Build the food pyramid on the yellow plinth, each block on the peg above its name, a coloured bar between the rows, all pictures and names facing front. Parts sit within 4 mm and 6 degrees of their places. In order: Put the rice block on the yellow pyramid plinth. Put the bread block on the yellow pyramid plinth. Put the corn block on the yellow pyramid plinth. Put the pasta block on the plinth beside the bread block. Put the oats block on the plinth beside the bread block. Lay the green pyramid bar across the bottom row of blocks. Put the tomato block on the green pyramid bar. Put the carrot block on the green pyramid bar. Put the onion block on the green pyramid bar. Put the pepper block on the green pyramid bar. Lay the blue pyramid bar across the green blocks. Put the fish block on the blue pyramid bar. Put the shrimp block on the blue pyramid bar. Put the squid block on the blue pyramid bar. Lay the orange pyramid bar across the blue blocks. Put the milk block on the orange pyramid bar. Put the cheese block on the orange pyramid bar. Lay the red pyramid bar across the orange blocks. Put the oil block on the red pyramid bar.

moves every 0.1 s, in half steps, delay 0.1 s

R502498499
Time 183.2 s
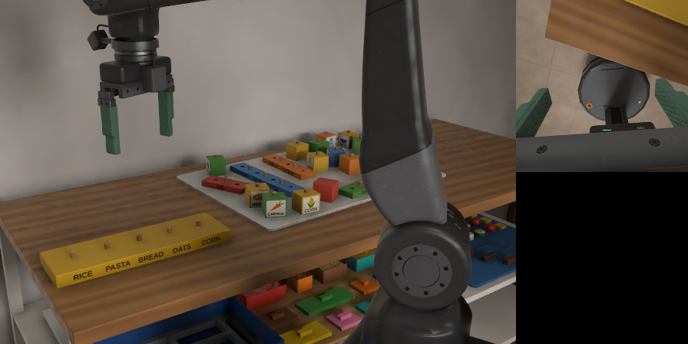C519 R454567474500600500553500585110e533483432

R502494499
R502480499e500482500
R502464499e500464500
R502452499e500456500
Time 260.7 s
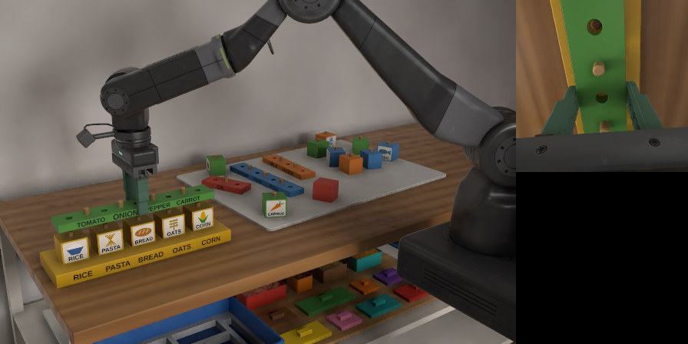C519 R442612515500600500445500583047e521508497

hold
R502502499
R502508499
R502512499
R504510499
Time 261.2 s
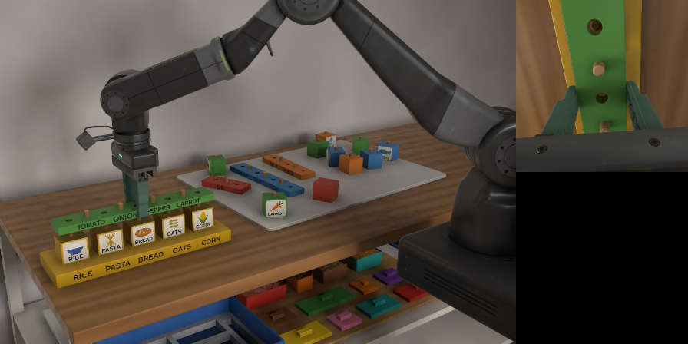C519 R441614515500600500445500583047e520509497

R504508499
R502508499
R502508499
R502506499
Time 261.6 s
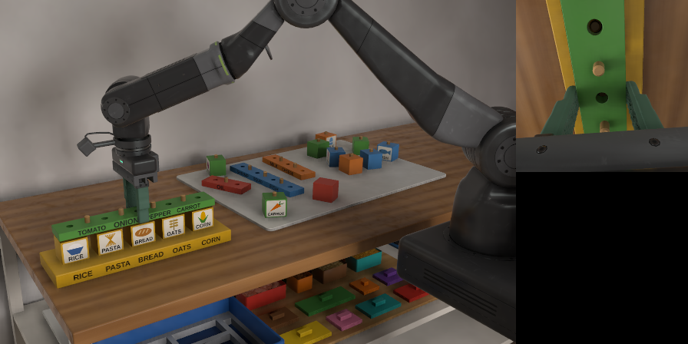C519 R441617515500600500445500583047e519510497

hold
hold
R503500501501500502512
hold
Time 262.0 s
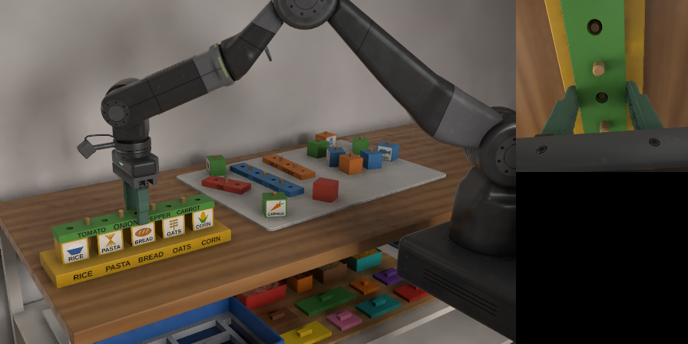C519 R441617515500600500445500583048e519511497

hold
hold
hold
hold
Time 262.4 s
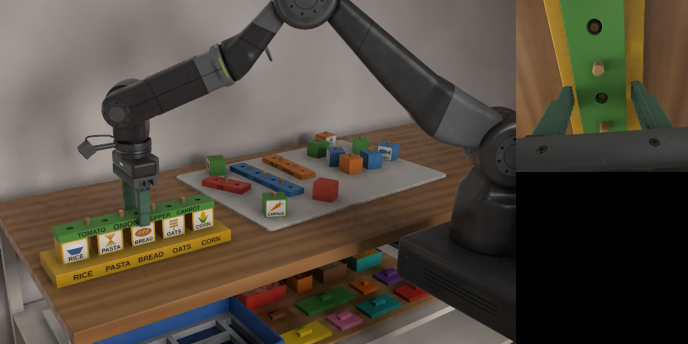C519 R441618515500600500445500583060e519511497

R504492499
R508468505
R517444515500498500500
R541440545500494500500
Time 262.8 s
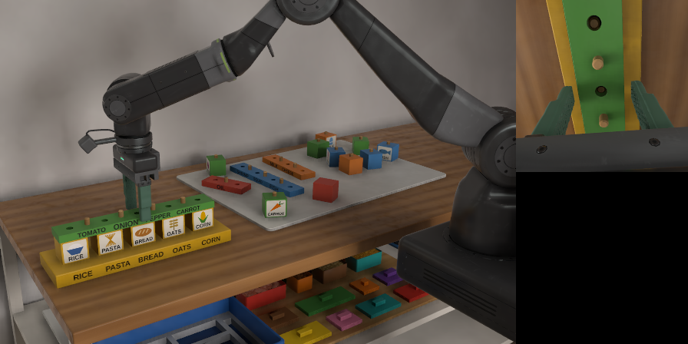C519 R442613516500600500444500583060e520509497

R564450576500490500500
R576468591500488500500
R580484593500486500500
R583496594499486498500
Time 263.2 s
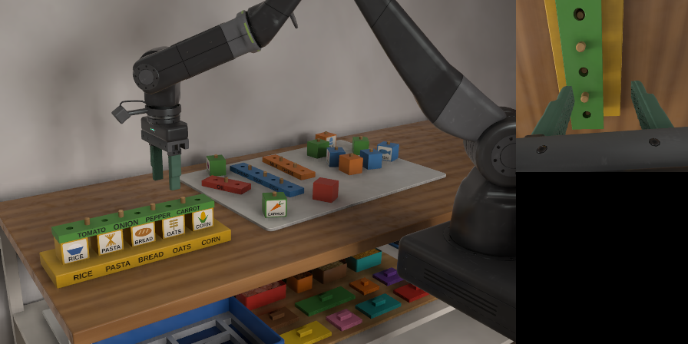C519 R456605532499600500438500579060e530498505

R583500594500486500500
R582504597502484499500
R582504597502484499500
R581504595500484500500
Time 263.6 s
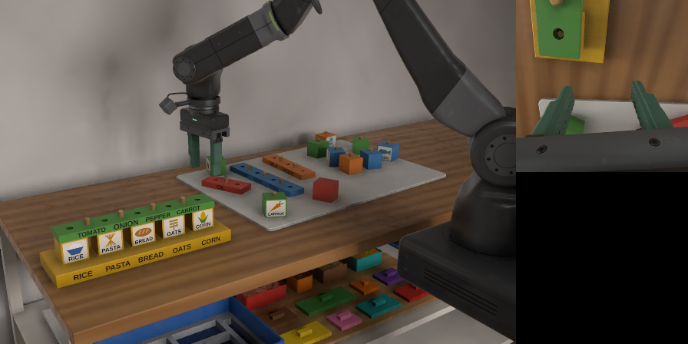C519 R474605554500600500429500571060e538492515

R583504594500484500500
R583506594502482499500
R583504594502482499500
R581504595500482500500
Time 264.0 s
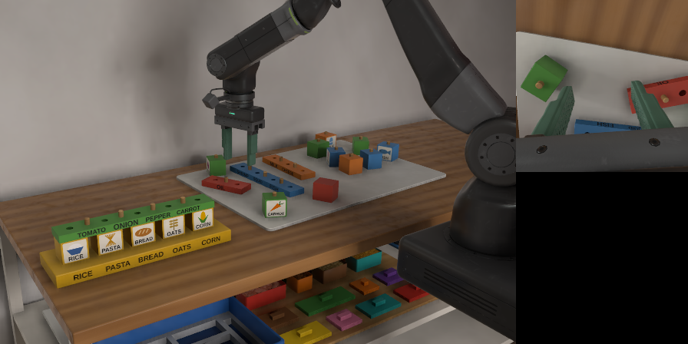C519 R492607575500600500420500561060e546490527

R581504595500482500500
R581506595502482499500
R581506595502482499500
R583504594502482499500
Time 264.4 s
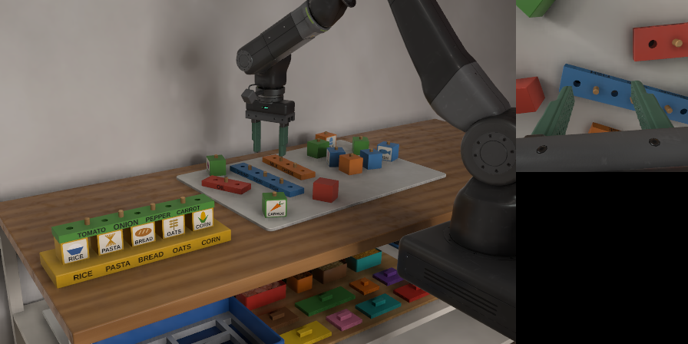C519 R509608596500600499413500549060e552490538

R581504595501482502500
R580506593501482502500
R581506595502482499500
R581504595502482499500
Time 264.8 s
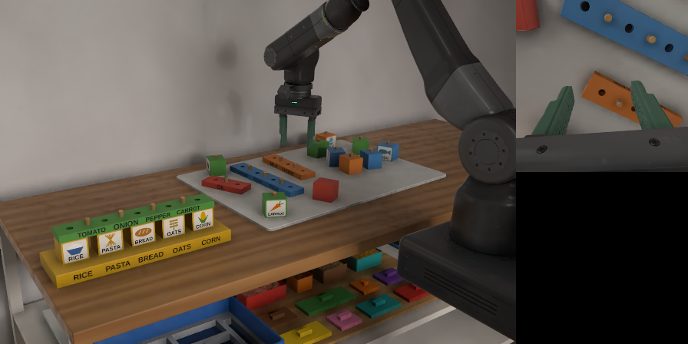C519 R527610617499600500407500536060e560493551

R580504593500484500500
R582504592500484500500
R580506593502484499500
R580506593502484499500
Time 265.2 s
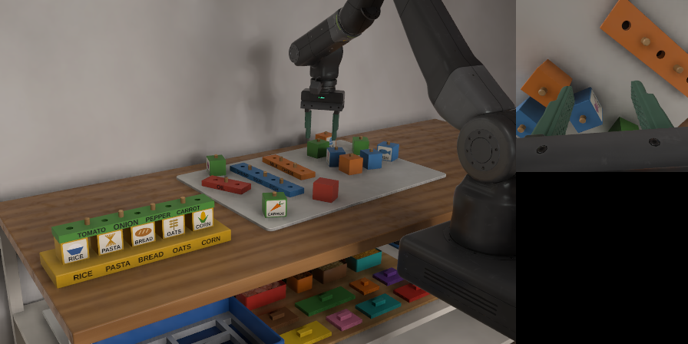C519 R545611639500600499403500524060e567499564

R580506593502484499500
R580506593500486500500
R580506593500486500500
R575508590503488501500
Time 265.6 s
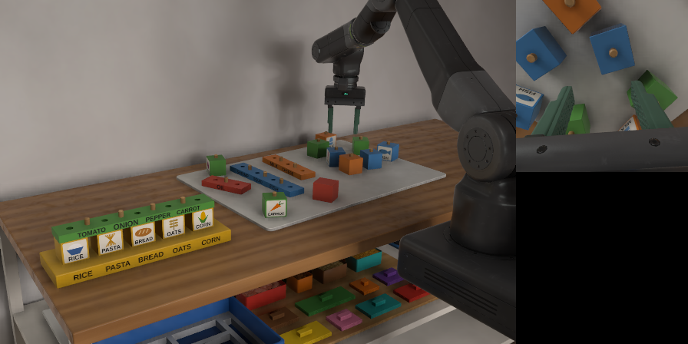C519 R563613660500600499401500512060e575510577

R570512581503490501500
R555514562502494499500
R536516541502496499500
R516510518
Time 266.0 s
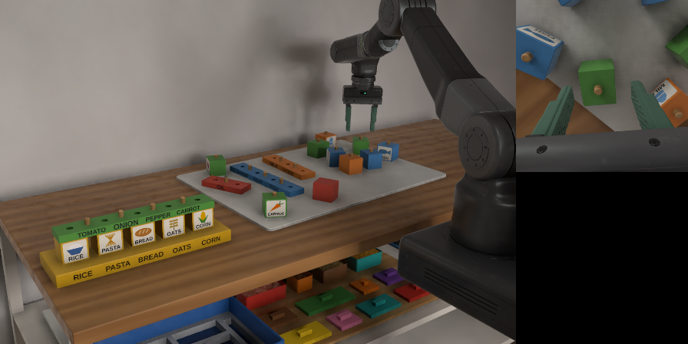C519 R577616677500600500400500506060e582524589

hold
hold
hold
R499498498
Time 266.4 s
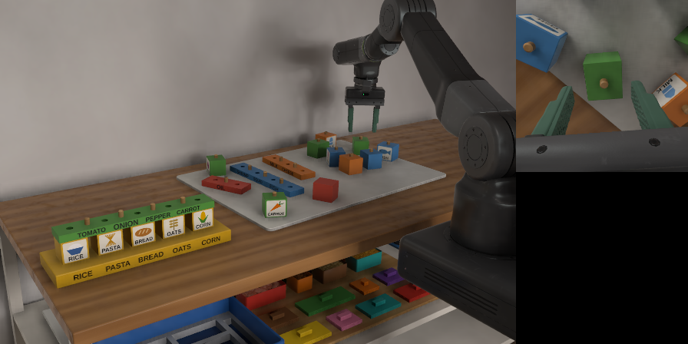C519 R578617678500600500400500505060e584527590

hold
R498506497
R496520498
R496534498
R498540497
R499538496
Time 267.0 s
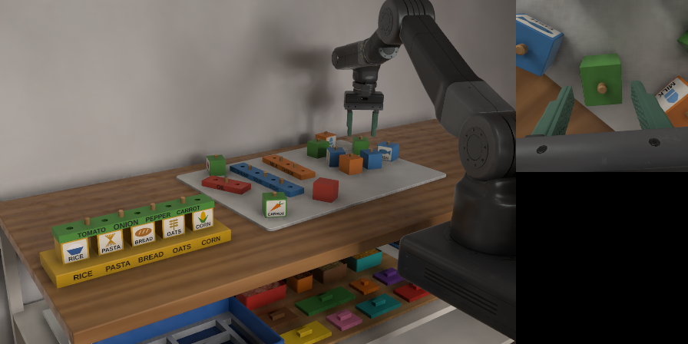C519 R578621678500600500400500505060e583529591

R501530497
R499518498
hold
hold
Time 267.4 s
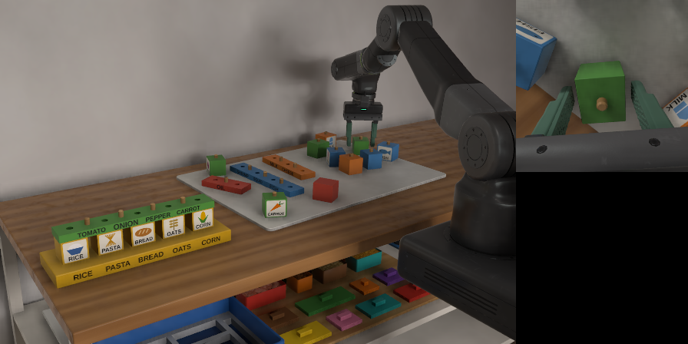C519 R578628678500600500400500505060e583533593

hold
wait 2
R497498495
hold
hold
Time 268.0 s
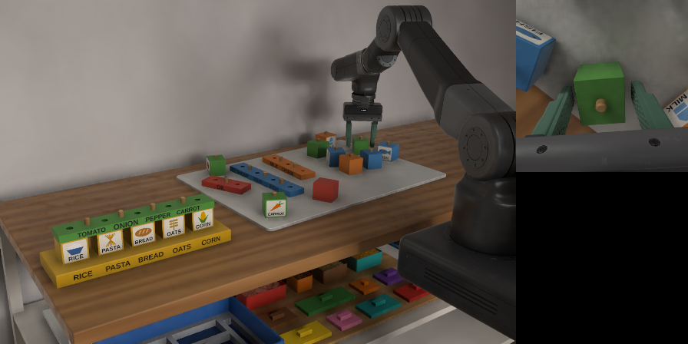C519 R577629678500600500400500505060e582532593

hold
R501498497500500500460
R501498497500500500460
R499498498500500500460
hold
R499498496500500500460
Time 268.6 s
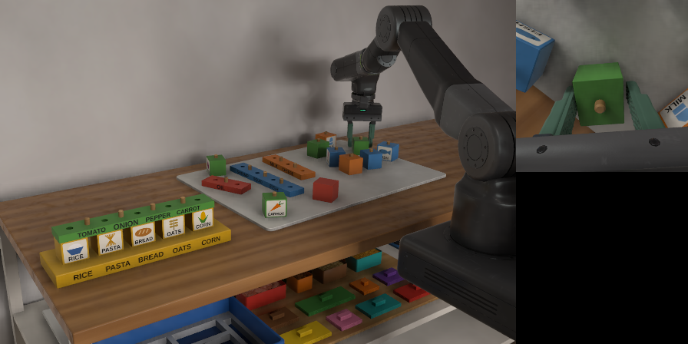C519 R577629678500600500400500505043e582533593

R501498497500500500490
R501494497500500500490
R498478497500500500490
R495456492
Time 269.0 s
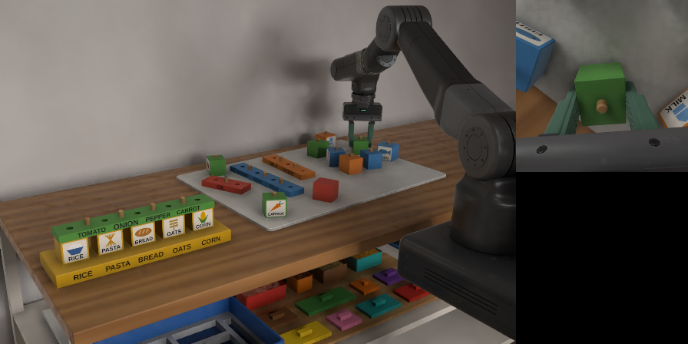C519 R577628678500600500400500505043e582533593

R484442479500502500500
R469434463500506500500
R448440438500508500500
R430452419500510500500
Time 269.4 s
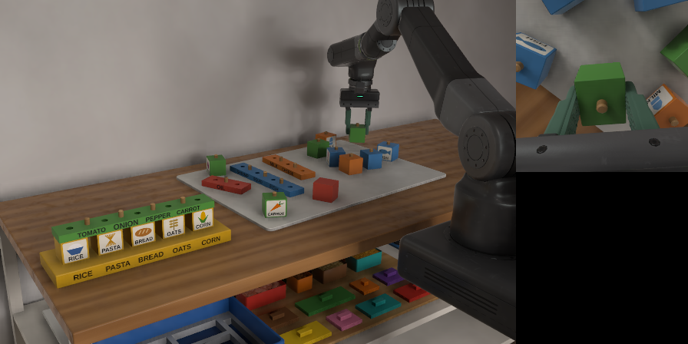C519 R572616672500600500400500508043e581523588

R421466408500512500500
R416478404500512500500
R415486403500512500500
R417490402500514500500
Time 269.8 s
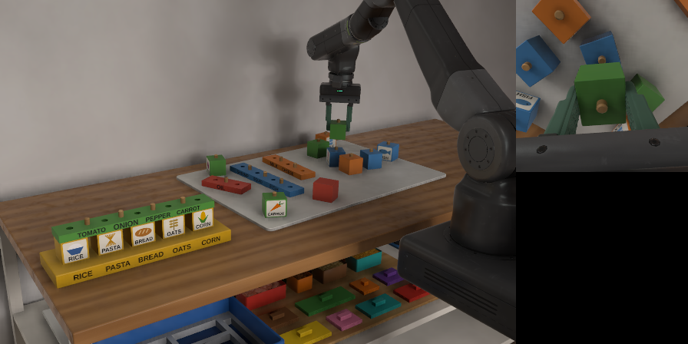C519 R554610652500600500401500517043e574507575

R417490402498514501500
R417490402498514501500
R415492403500516500500
R415492403500516500500
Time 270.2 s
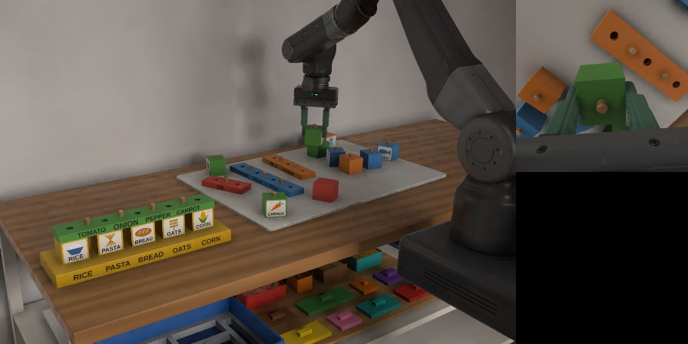C519 R536608631500600500404500528043e565498561

R417492402498516501500
R418492403498516501500
R418492403500516500500
R418492403500516500500
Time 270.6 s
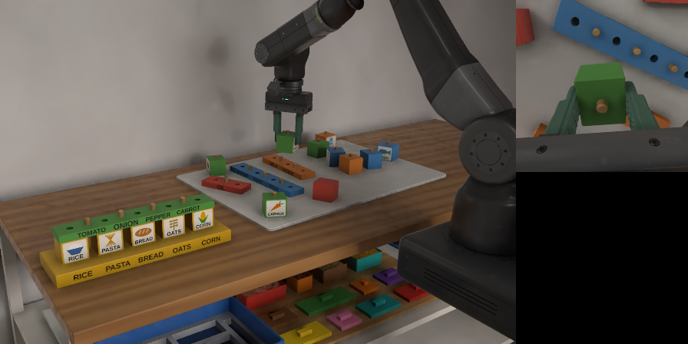C519 R517607610500600500408500540043e558493548

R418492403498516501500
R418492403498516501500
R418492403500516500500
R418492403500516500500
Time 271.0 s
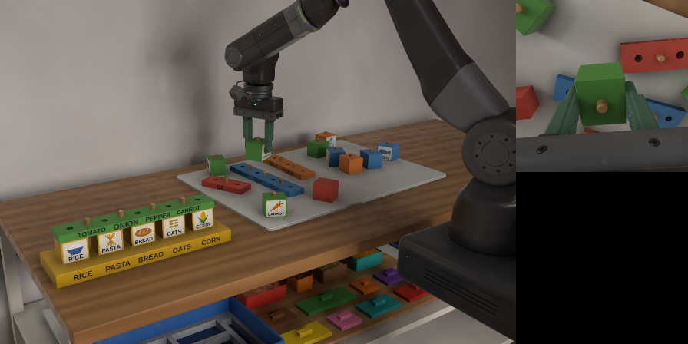C519 R498605588500600500414500551043e550491536

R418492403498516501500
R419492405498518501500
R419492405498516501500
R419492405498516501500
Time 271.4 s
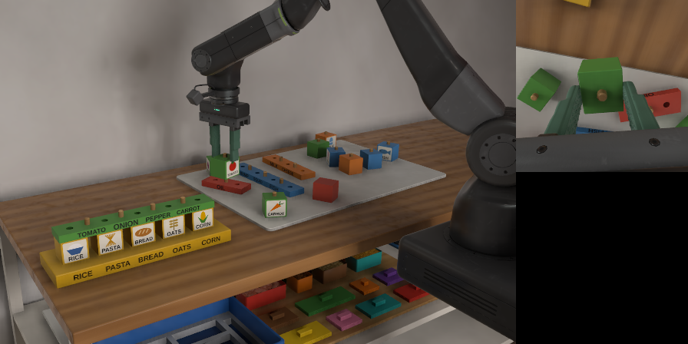C519 R479604567500600500421500562033e542492525

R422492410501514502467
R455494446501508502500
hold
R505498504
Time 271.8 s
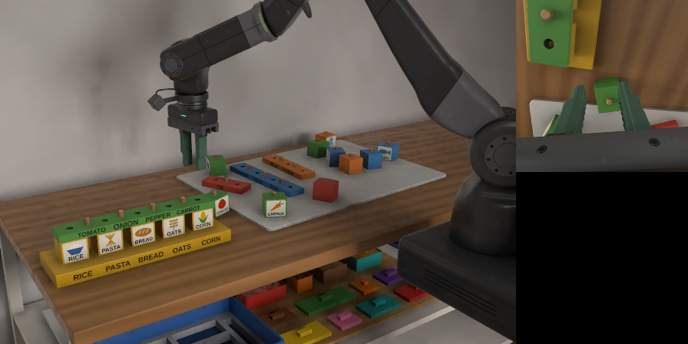C519 R466603552500600501427500568027e536495515

hold
hold
R514504515500500500540
R531510532500500500540
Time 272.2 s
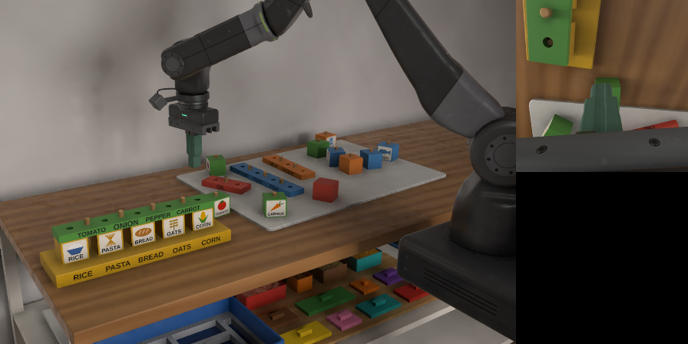C519 R466603552500600500426500568000e536495516

R544516550500500500540
R548518555500500500540
R541516548500500500540
R529510534500500500526
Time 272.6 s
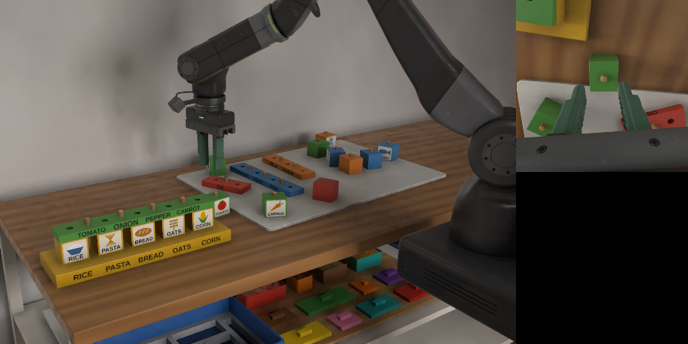C519 R475607563500600500427500568044e538494521

R518504517
hold
hold
hold
hold
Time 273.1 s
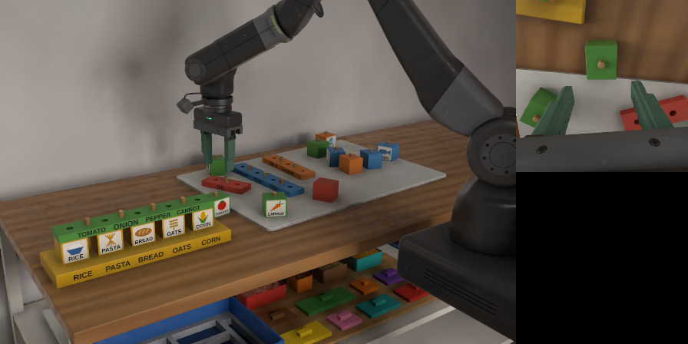C519 R478608567500600500427500568060e539494524

hold
R506498501
hold
hold
hold
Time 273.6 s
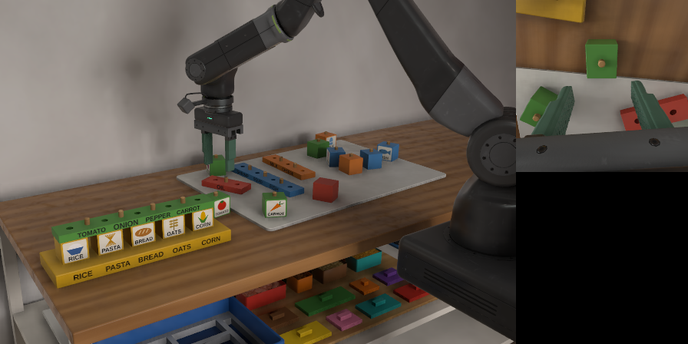C519 R478608567500600500427500568060e539494524

R497520495500506500500
R493542490500512500500
R493548490501512502500
R497540492501510502500
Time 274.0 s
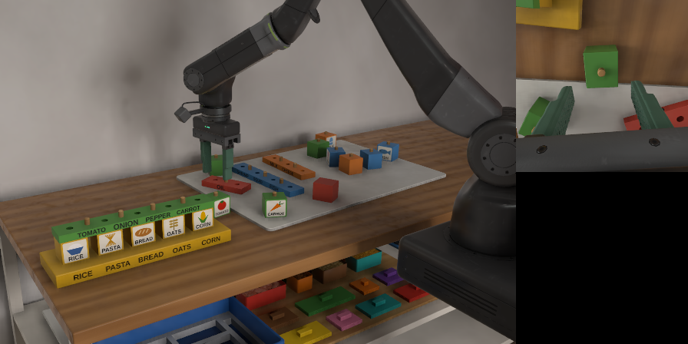C519 R477614566500600500430500572060e536497524

R499522496
R502506499500502500500
hold
hold
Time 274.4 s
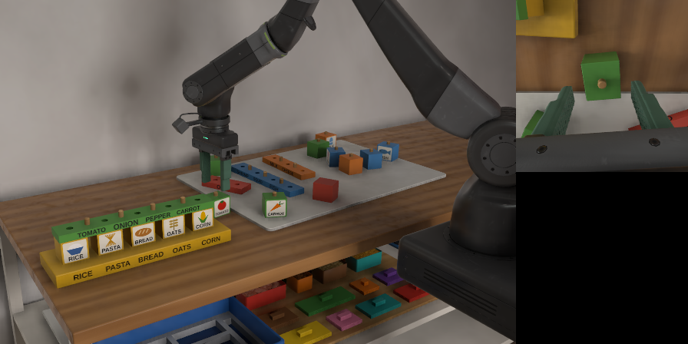C519 R476619565500600500433500574060e534499525

R503514501
R502530499
R503540498500498500500
R503542498
R503536501
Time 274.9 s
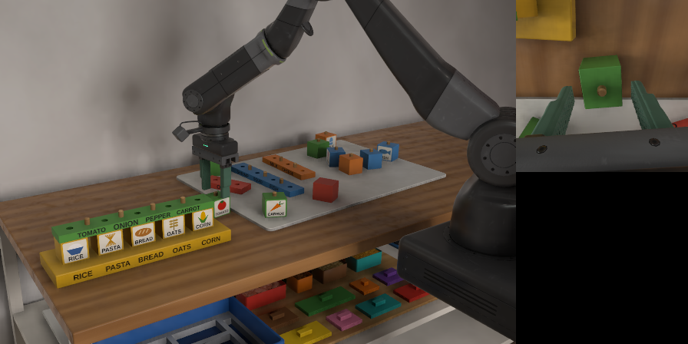C519 R476624565500600500433500574060e531502525

R503526501
hold
hold
R502498499
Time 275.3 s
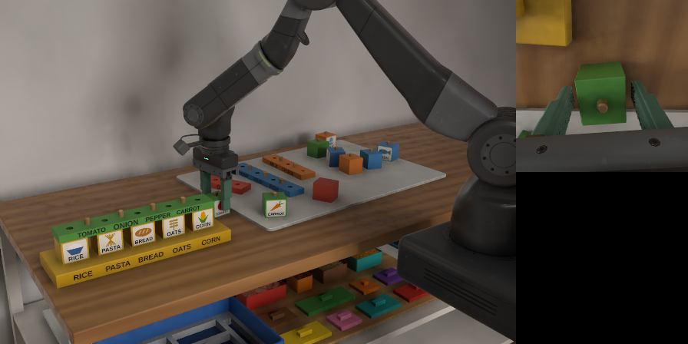C519 R476631565500600500432500574060e529506527

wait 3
R504498499500500500460
R504498499500500500460
R503498501498500501460
hold
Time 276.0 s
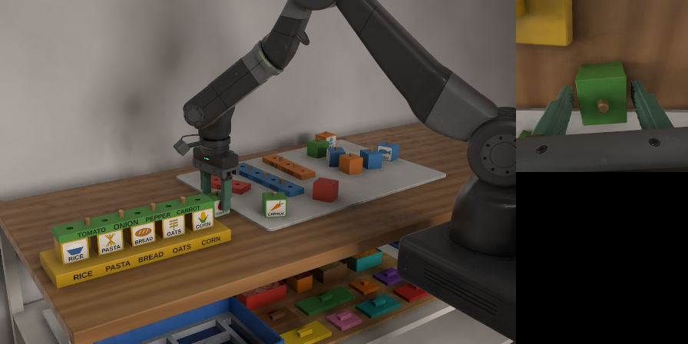C519 R476631565500600500432500574060e529506527

R502498499500500500460
R502498499500500500490
R502488499500500500490
R503470501501500502490
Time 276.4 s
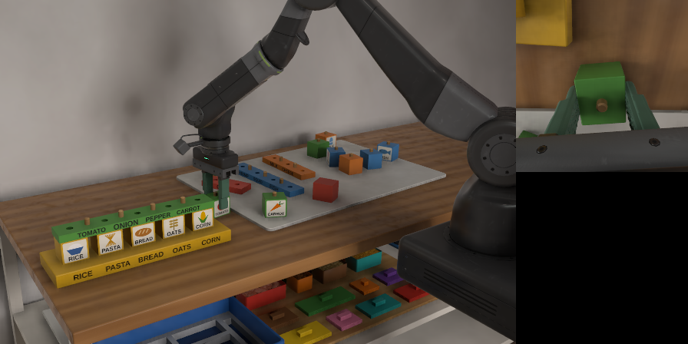C519 R476630565500600500433500574043e529506527

R498446494
R489428483500502500500
R472422464
R453424442500504500500
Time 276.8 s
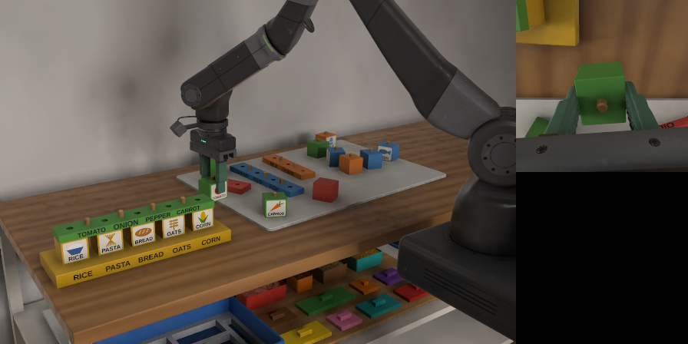C519 R474618562500600500433500574043e533500524

R438432423500506500500
R429444413500506500500
R424456409500506500500
R423466407500506500500
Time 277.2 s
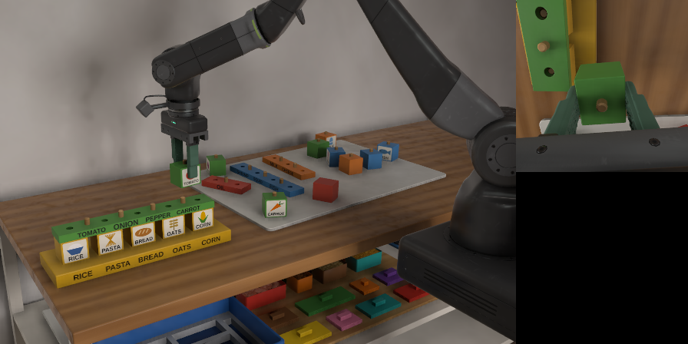C519 R459605545500600501436500577043e532497514

R422470405498508501500
R421472404498508501500
R421472404498506501500
R419474405498506501500
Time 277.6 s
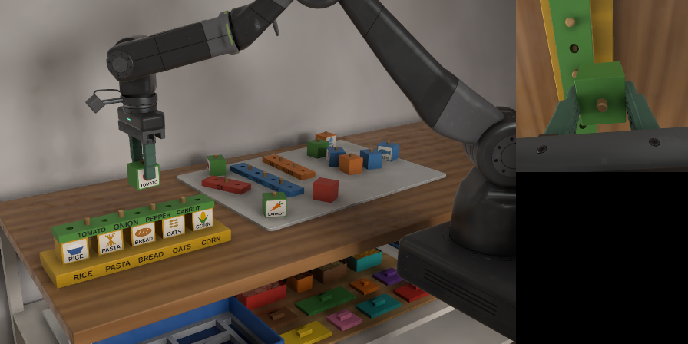C519 R441598524500600500441500581043e525503503

R423484407501506502500
R428502411501506502500
R444522432
R470540462
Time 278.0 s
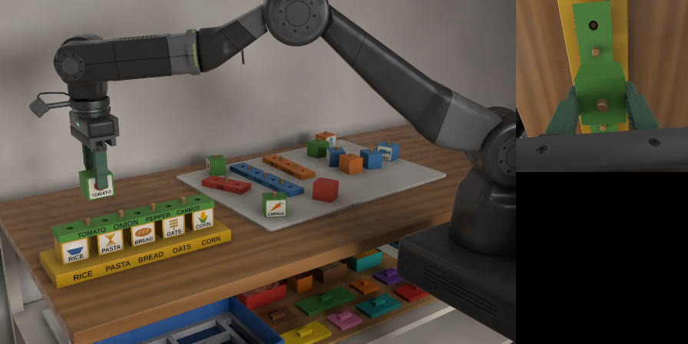C519 R424597504500600501444500583043e515517493

R490536485498500501500
R499516496
hold
hold
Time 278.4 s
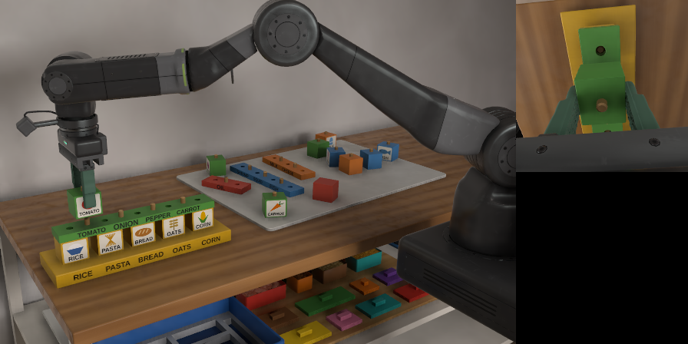C519 R421603501500600500444500583043e511524490

R503504501
R504510502
R504512502
R503512501
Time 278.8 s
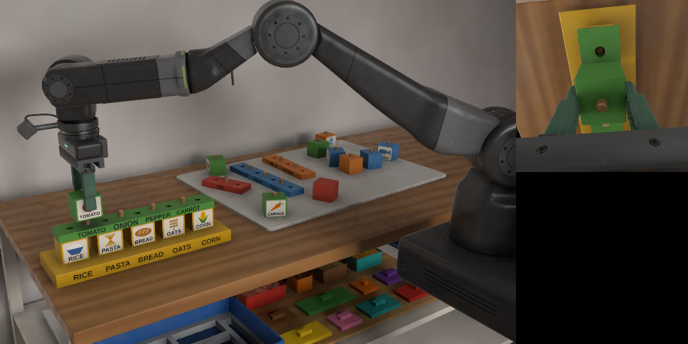C519 R421605501500600500444500583043e511525490

R503512498
R503512498
R504510499
R503508501
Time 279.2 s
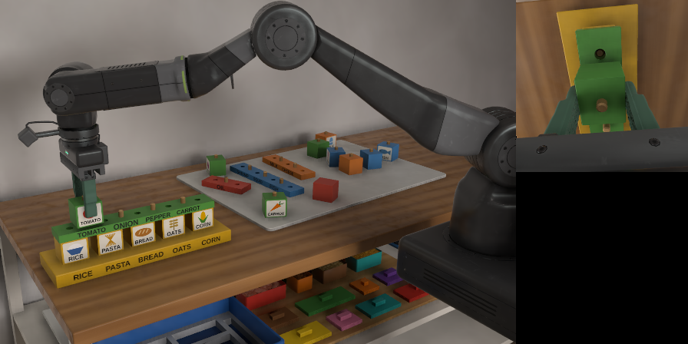C519 R421608501500600500444500583043e510526490

hold
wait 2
R503500498500500500517
hold
hold
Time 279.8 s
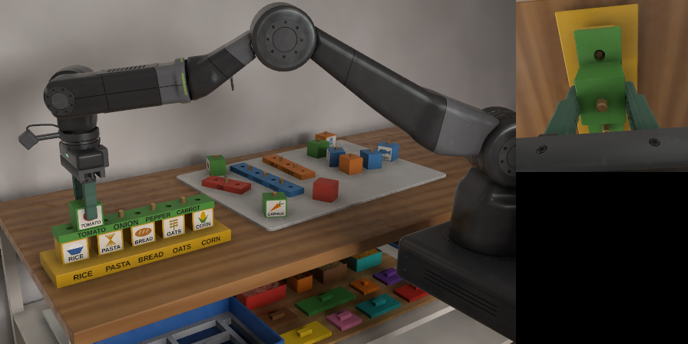C519 R421609501500600500444500583043e510526490

R503498501
R506482501
R507456503
R527438516501502502500
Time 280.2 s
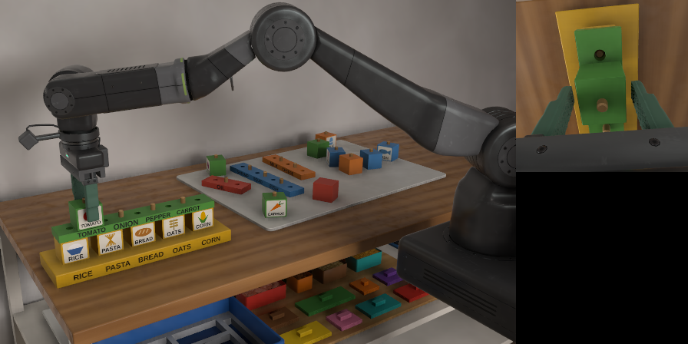C519 R421608501500600500444500583060e510526490

R557438537501506502500
R585454554500510500500
R598480563500514500500
R600500566500514500500
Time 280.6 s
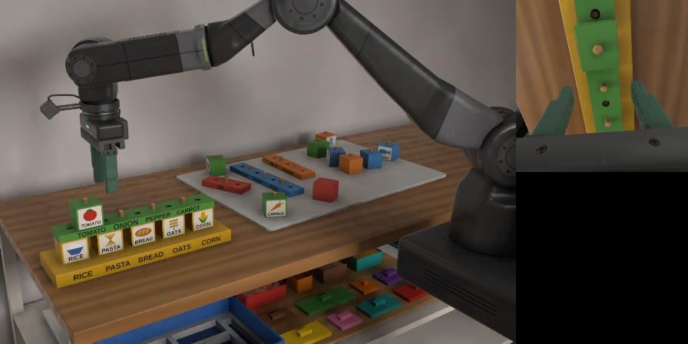C519 R432597509499600500448499585060e520510494

R600512566499514498500
R600520566499516498500
R600522566500516500500
R601522563502516499500
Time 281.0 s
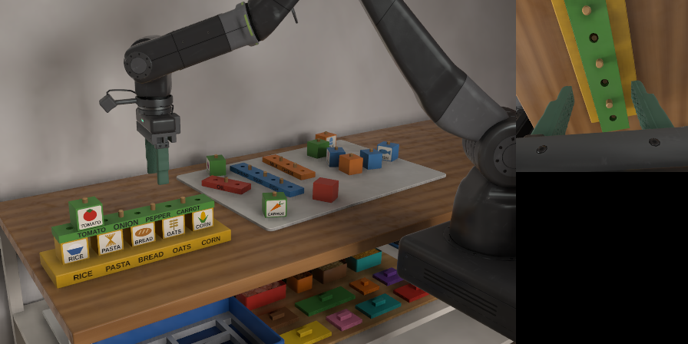C519 R454599523499600500458500591060e532495501

R601522563502518499500
R600524566500516500500
R600524566500516500500
R599524564502516499500
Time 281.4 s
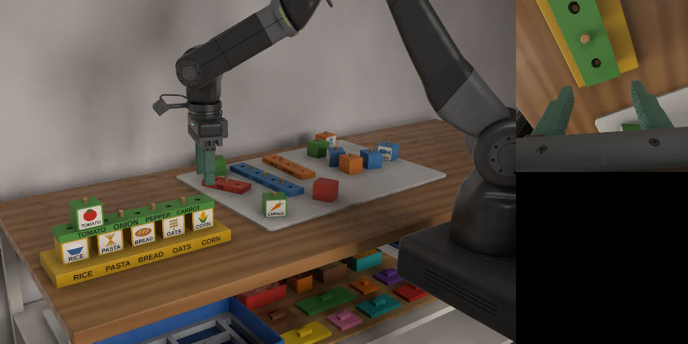C519 R476605538499600500470500595060e542488508

R599524564502514499500
R596526564500512500500
R591528560499512498500
R577526548502510499500
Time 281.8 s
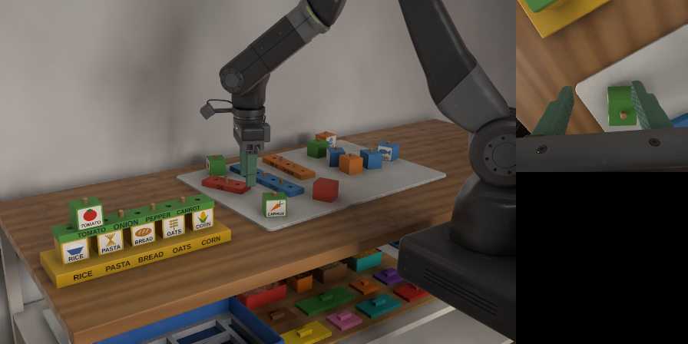C519 R497611552499600500481500598060e550484516

R555524533502506499500
R532518520
R514508507
hold
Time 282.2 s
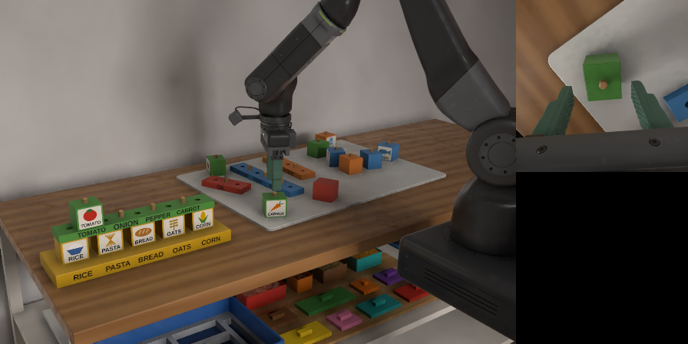C519 R510616560500600500486500599060e552484522

hold
hold
R499514498
R499530498
